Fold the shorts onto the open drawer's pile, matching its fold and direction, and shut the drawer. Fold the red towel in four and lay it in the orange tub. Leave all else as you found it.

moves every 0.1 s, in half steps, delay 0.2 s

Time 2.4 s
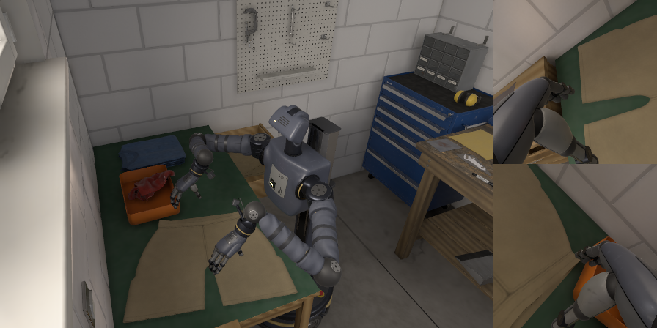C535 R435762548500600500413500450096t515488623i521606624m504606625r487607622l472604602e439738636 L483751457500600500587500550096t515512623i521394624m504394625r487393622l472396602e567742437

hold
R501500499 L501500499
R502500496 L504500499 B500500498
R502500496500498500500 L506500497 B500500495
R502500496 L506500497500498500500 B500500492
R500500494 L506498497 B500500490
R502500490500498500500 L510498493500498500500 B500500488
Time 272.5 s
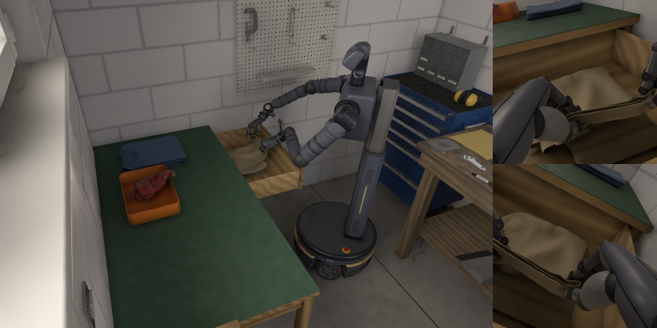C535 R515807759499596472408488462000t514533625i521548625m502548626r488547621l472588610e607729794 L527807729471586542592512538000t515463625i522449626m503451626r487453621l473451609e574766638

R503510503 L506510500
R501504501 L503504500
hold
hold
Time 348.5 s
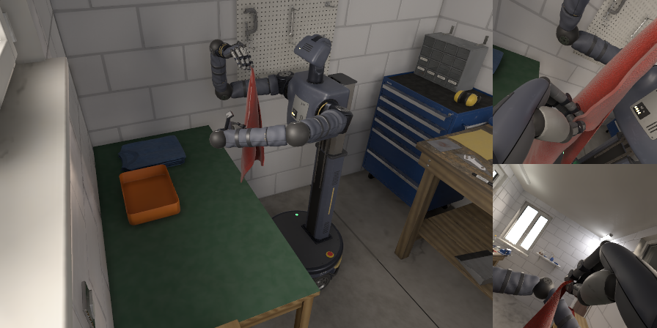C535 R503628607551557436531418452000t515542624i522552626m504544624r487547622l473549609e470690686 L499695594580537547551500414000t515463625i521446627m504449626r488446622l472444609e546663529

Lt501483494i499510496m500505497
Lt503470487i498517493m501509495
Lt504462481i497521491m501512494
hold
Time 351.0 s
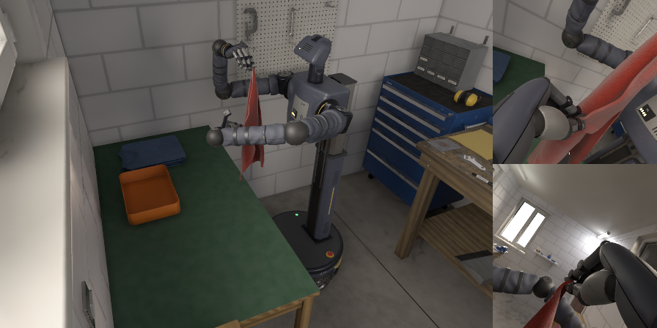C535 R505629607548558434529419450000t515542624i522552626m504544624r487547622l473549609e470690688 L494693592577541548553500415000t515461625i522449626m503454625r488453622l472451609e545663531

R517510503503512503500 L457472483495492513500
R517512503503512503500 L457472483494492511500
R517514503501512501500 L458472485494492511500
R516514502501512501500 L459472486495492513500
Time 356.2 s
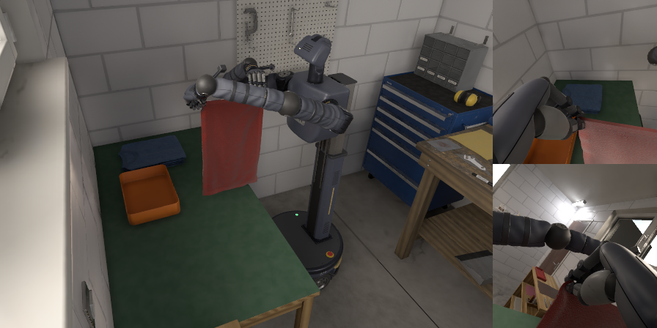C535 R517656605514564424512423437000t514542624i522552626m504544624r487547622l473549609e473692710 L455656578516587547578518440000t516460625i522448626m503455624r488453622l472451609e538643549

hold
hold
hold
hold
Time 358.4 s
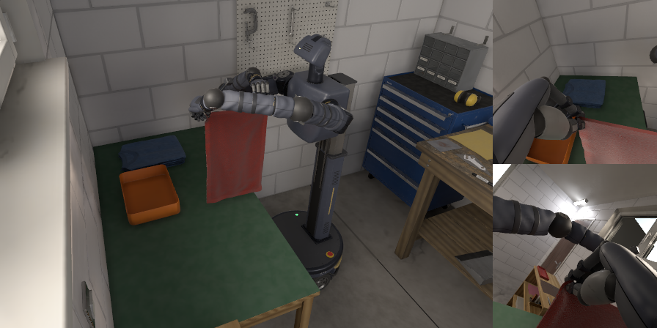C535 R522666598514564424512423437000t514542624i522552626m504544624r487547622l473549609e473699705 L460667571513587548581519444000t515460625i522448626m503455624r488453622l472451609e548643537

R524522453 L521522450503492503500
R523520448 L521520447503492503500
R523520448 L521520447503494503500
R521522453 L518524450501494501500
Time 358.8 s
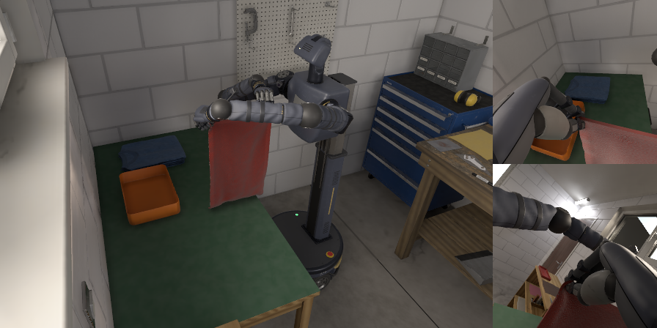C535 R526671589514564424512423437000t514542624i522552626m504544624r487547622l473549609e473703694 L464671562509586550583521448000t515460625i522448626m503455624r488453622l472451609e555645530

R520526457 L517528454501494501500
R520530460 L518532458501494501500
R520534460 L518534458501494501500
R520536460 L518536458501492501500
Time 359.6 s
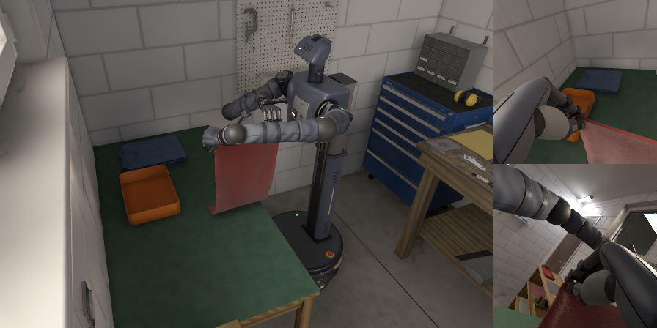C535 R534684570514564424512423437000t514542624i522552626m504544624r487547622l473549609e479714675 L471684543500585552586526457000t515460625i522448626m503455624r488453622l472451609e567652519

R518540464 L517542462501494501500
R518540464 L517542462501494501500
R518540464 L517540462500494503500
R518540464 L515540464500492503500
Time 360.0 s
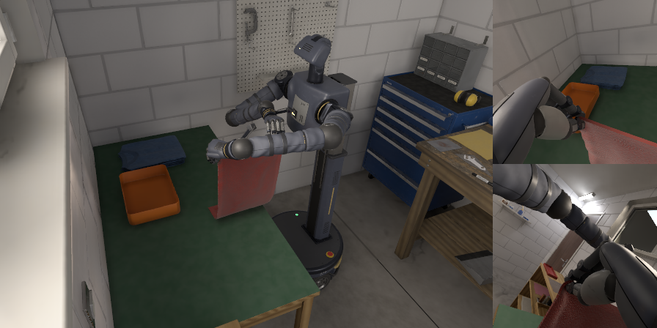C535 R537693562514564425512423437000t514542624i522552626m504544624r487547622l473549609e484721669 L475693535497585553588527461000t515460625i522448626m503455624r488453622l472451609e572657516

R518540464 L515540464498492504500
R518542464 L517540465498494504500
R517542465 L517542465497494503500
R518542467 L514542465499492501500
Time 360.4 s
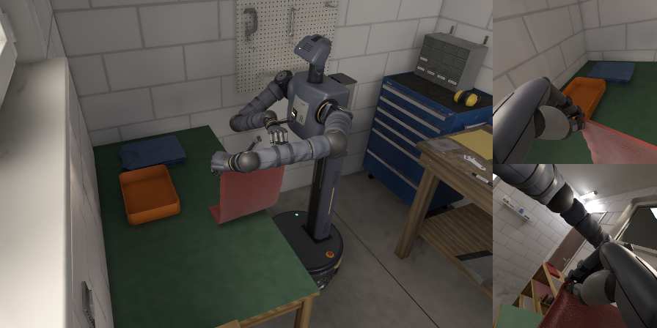C535 R540701555514564425512423437000t514542624i522552626m504544624r487547622l473549609e489727665 L478701527492585552589530465000t515460625i522448626m503455624r488453622l472451609e577662513

R517542468 L515542466500492503500
R517544468e524518485 L515542466498494504500e514516495
R515542466e523514487 L514542468498494504500
R517540468e519508485 L512538469498494504500
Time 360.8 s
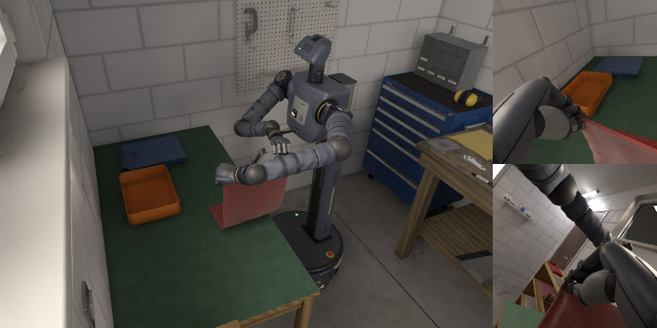C535 R543710547514564425512423437000t514542624i522552626m504544624r487547622l473549609e495732662 L481710520488585551590531469000t515460625i522448626m503455624r488453622l472451609e581667511

R515538472e510502485 L512538472498494504500
R515536475e503498486 L512534475499494501500
R512532478e503494486 L509530478499494501500
R509526480e503496489 L506526480
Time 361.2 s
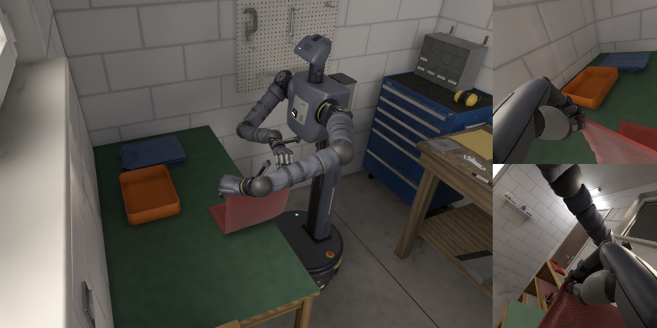C535 R546718541514564425512423437000t514542624i522552626m504544624r487547622l473549609e499733659 L484719514484586549590533472000t515460625i522448626m503455624r488453622l472451609e583670510

R509522486e505498490 L505520485500496503500
R507514490e502496493 L505514490
R506508495e500494494 L503508494
R503504497e499496496
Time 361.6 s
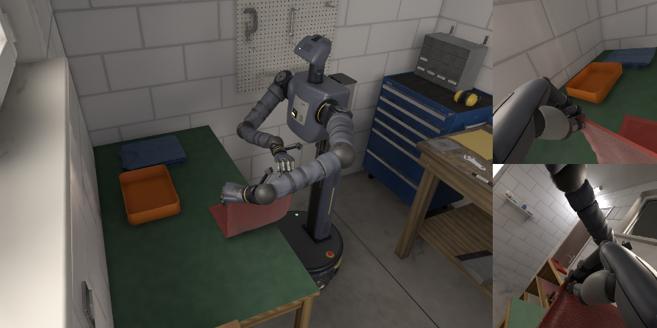C535 R547724537514564425512423437000t514542624i522552626m504544624r487547622l473549609e499733657 L485724510481586548591534475000t515460625i522448626m503455624r488453622l472451609e585673509

Re500498497
hold
hold
hold
hold
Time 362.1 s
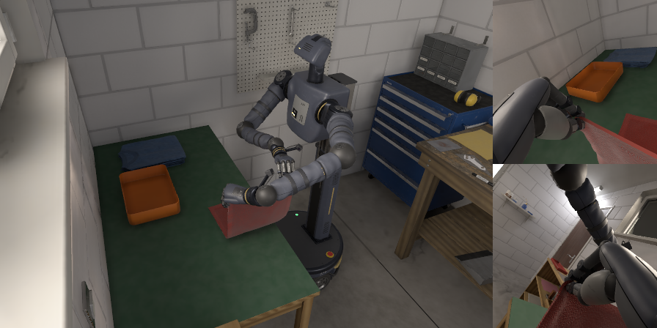C535 R547724537514564425512423437000t514542624i522552626m504544624r487547622l473549609e499732656 L485724510481586548590534475000t515460625i522448626m503455624r488453622l472451609e585674509

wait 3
R503504503 L499504501
R503508503500500500500e497500503 L499508501
R500516506500502500500e501506507 L496514504
R498522507 L496520507500502500500
R498530513500502500500 L495528510
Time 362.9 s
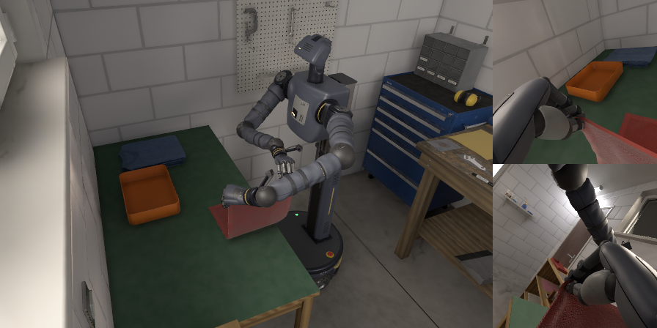C535 R547726537513564424512423437000t514542624i522552626m504544624r487547622l473549609e499732656 L485726510481586548590534475000t515460625i522448626m503455624r488453622l472451609e585674509

R497534517500504500500 L493532513500502500500
R492536521500506500500 L491534517500504500500
R491534525500506500500 L489534521
R488532531501506499500 L487532524500502500500
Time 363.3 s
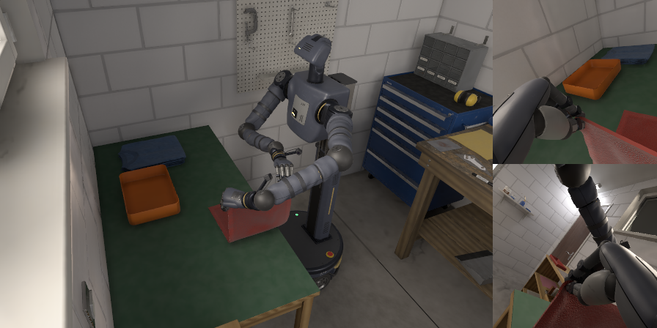C535 R546732540511564424510423437000t514542624i522552626m504544624r487547622l473549609e501737660 L484732512482586548590534473000t515460625i522448626m503455624r488453622l472451609e583676509

R488530536501506499500 L485528531499504499500
R485526545500506500500 L482524536499504499500
R482524548500506500500 L482522542499504499500
R480522552500506500500 L480520546500504497500
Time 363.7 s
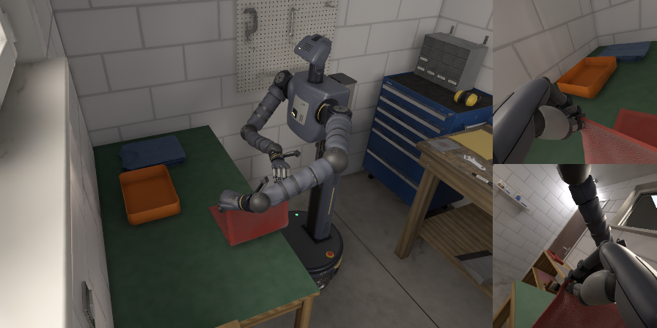C535 R543738546508564424507423436000t514542624i522552626m504544624r487547622l473549609e504743668 L482738518484586548589533470000t515460625i522448626m503455624r488453622l472451609e580679510

R482522550500506500500 L480520546500504497500
R482524548500508500500e510516557 L480520543
R482526545500508500500e513516554 L482522542499504499500
R483528543501508499500 L482524539497504497500
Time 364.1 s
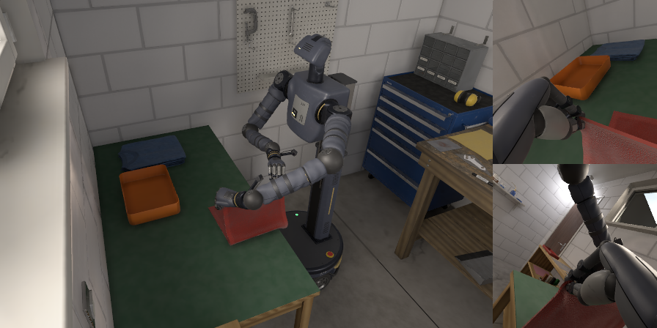C535 R539743557504564423504423436000t514542624i522552626m504544624r487547622l473549609e506748681 L478743527487587548589532468000t515460625i522448626m503455624r488453622l472451609e575681511

R485528542501508499500 L480526538497504497500
R485528539500510500500 L482526536497504497500
R485530536500510500500 L483526535497504497500
R486530535500510500500 L485528534496504498500
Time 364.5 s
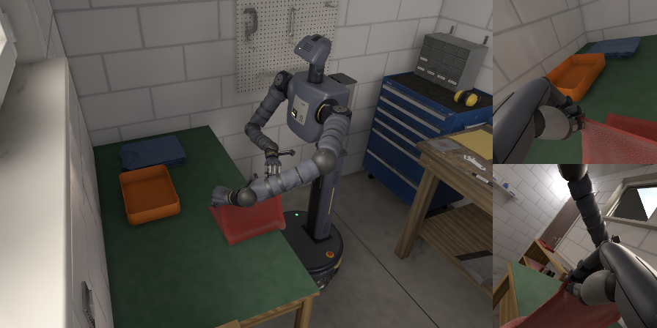C535 R535749566500564423500423436000t514542624i522552626m504544624r487547622l473549609e510751692 L474748535490588547589530464000t515460625i522448626m503455624r488453622l472451609e571682513

R485532536500510500500 L483530532496504498500
R486532535500510500500 L483530535497504497500
R486532535500510500500 L483530532496502496500
R488532534500510500500 L483530532496504496500
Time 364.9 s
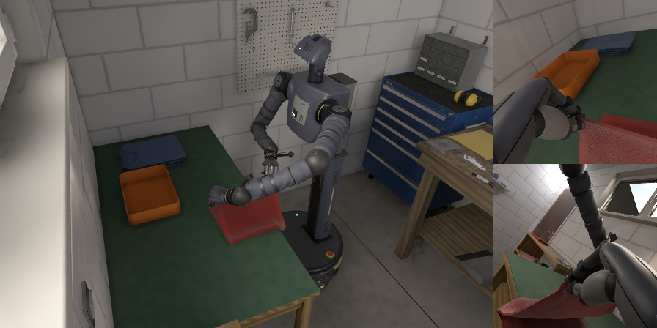C535 R531755573494564423495423436000t514542624i522552626m504544624r487547622l473549609e518755702 L471755543493589545588527461000t515460625i522448626m503455624r488453622l472451609e565685515

R489534532500510500500 L485530531497504497500
R488534531500510500500 L485530531496504498500
R486534529500510500500 L485532531496504498500
R488536528500510500500 L485532531496504498500
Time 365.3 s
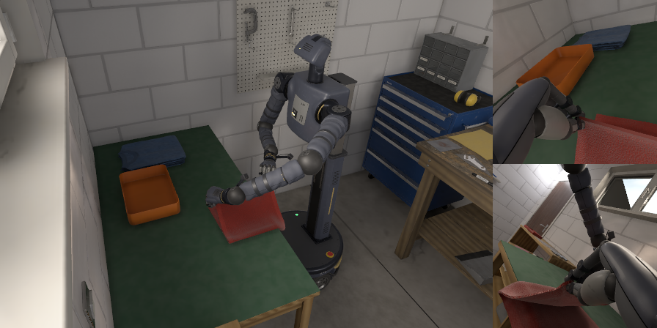C535 R529762580489564424490423437000t514542624i522552626m504544624r487547622l473549609e528757711 L467761549497590543588524458000t515460625i522448626m503455624r488453622l472451609e559687518

R491536528500512500500 L485534531497504497500
R491536528501512499500 L485532528496504496500
R489536527501512499500 L488534528494504497500
R489536524500510500500 L486534526496504498500
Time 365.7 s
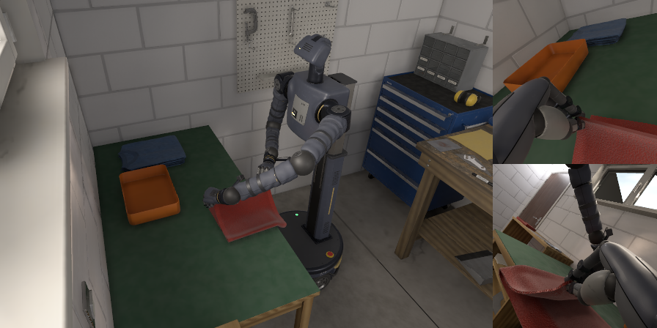C535 R526770586483564425485423438000t514542624i522552626m504544624r487547622l473549609e541759716 L464768556500591541586521454000t515460625i522448626m503455624r488453622l472451609e553691522

R492538524501510501500 L486534526496504498500
R494536522501510501500 L488532525494502497500
R494536522500510500500 L488530522494502497500
R494532520500510500500 L491528520496502498500
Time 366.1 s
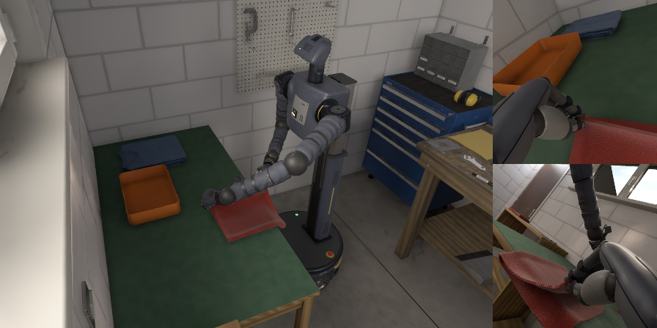C535 R523777591477564427481423439000t514542624i522552626m504544624r487547622l473549609e556759718 L462776561502592538585518451000t515460625i522448626m503455624r488453622l472451609e548695527

R495528515500508500500 L492526518496502498500
R495524513500506500500 L493520513494502500500
R495520510500506500500 L494516508
R498514507 L496512507
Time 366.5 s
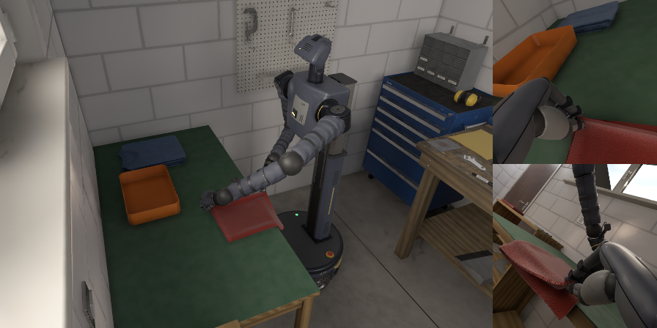C535 R522784595472564428477423440000t514542624i522552626m504544624r487547622l473549609e569758716 L460782565504594535585515449000t515460625i522448626m503455624r488453622l472451609e543698532

R501508504 L497508506500502500500
R500504503
hold
hold
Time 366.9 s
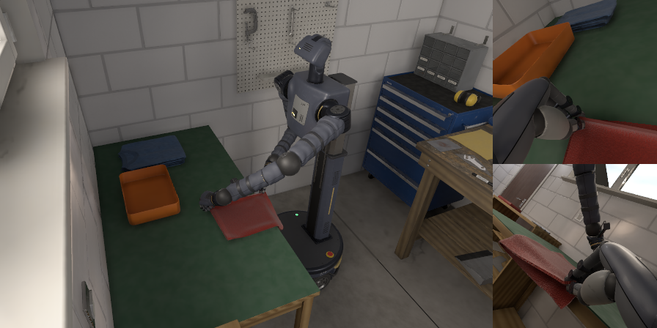C535 R521787596471564429476423441000t514542624i522552626m504544624r487547622l473549609e574757715 L459784567505594534584514448000t515460625i522448626m503455624r488453622l472451609e542700534

hold
hold
L500500500
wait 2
R498500504 L499500501
R497502508 L498502504
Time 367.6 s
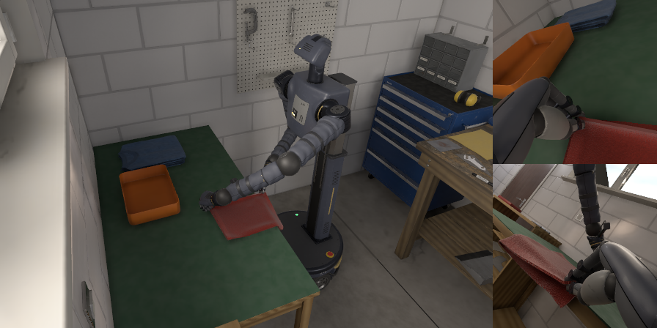C535 R521787596471564429476423441000t514542624i522552626m504544624r487547622l473549609e574757715 L459784567505594534584514448000t515460625i522448626m503455624r488453622l472451609e542700534

R497502511 L497502506
R498502510 L497502506
L498502504
hold
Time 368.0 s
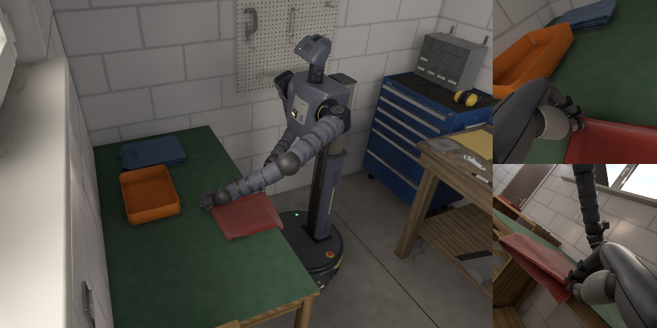C535 R521787598471564429476423441000t514542624i522552626m504544624r487547622l473549609e574757716 L459784567505594534584514448000t515460625i522448626m503455624r488453622l472451609e542701535

L499500501
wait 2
Rt504525488i497484493m500498498r500503500l498503501 Lt503470486i497516493m502503497r499496500l499497501
R500498500t502503497i499502499m500509501r499514502l496514502 L497498503t501493496i499497500m501488501r498485502l497487502
R499498499t501480501i498522501m499530503r498531502l498524501 L494496503t500518500i501479500m499471503r499474501l499473501
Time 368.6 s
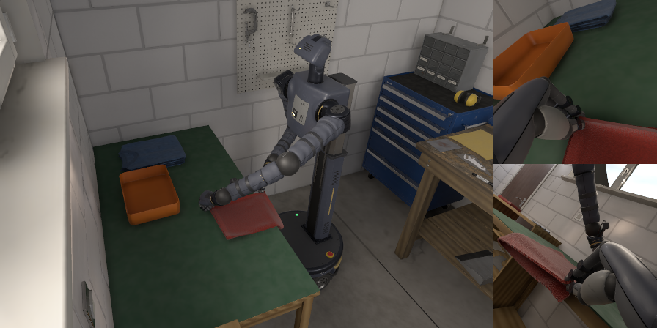C535 R520787598471564429476423441000t514542624i522552626m504545624r487547622l473549609e574757716 L459785568505594534584514448000t515460625i522448626m503455624r488453622l472451609e541701535

R499496499t501473502i497527501m499530503r499531501l501526499 L491496503t501527500i504476499m500473502r500473500l501472499
R499496499t502467501i497522498m500520500r501519498 L493496504t499531499i502477498m501480499r501481499l503480498
Rt500483500i498512498m501511498l501509499 L496498504t500516499i501488498m501488498r501491499l502492498
R500498497t500494499i499504498l501506499 L496498504t500505499i500497499m501494499r501496499l501497499
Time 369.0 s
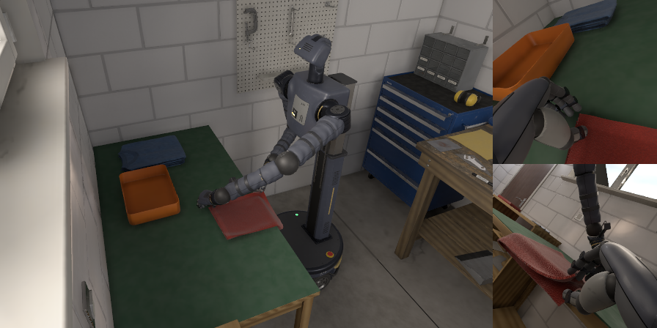C535 R520787598471564429476423441033t515524625i522573627m503572627r486577624l471574610e573757716 L457784568505594534584514448034t515477625i521427626m503429627r487427623l471424610e541701536

R500496497i500502500 L496498504t500499500
Rm500503500 L496496504i500501501
R499498499 L494496503
R501498504i500499500 L496492504
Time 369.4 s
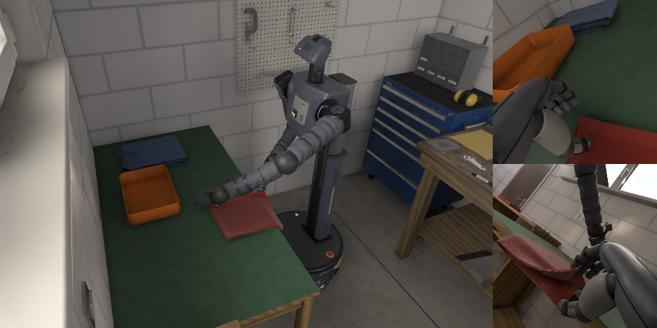C535 R520786598471564429476423441051t515514624i521580625m504578625r487580622l472582609e573757716 L457784569505594534584514448051t515487624i521421625m504421625r488420622l473418609e540701537

R502498514 L497484506
R506498524i500498500 L497472506
R509498533e525486521 L498464507
R510492537e526482525 L498454507
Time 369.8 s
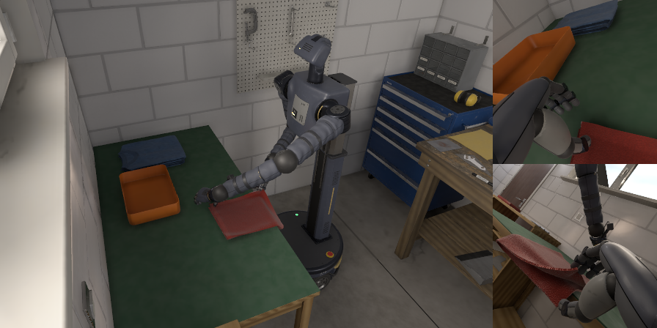C535 R520786599471564429476423441051t515514624i521580625m504580625r487580622l472582609e573756717 L456781570505594534584514448050t515486624i521421626m504421625r488420622l473418609e539699537

R511486541e520480533 L500444503
R510478540m500499500e511478541 L500434500
R509470538i500501500m500499500e506480541 L500432500
R506474527e503484530 L500448500
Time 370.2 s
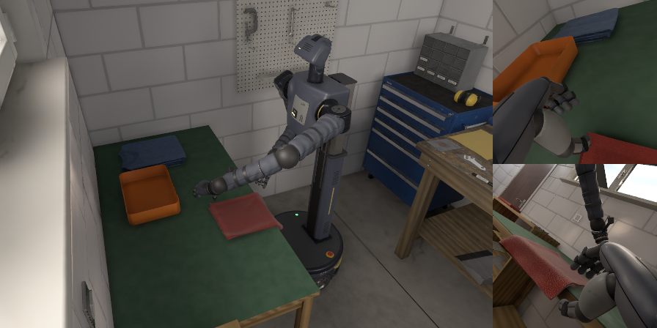C535 R523784607471564429476423441051t515514624i521579625m504580625r487580622l472582609e577753723 L455770571505594534584514448050t515486624i521421626m504421625r488420622l473418609e540692534

Re501492513 L501476499
hold
R500500497
hold
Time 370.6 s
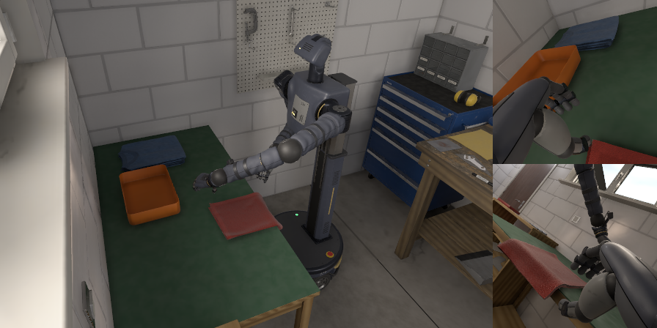C535 R524780612471564429476423441051t515514624i521579625m504579625r487580622l472582609e578750729 L455762571505594533584514448050t515486624i521421626m504421625r488420622l473418609e541684532

hold
hold
hold
hold
